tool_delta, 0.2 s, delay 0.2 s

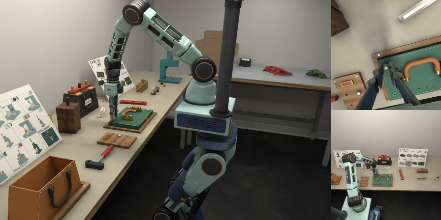R -254 572 1423, 1 100 -1, 26 1 97, 18. Base. Camera 638, 1 35 94, 100 -4 0

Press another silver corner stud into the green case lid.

R500500513499500500482 B500500500
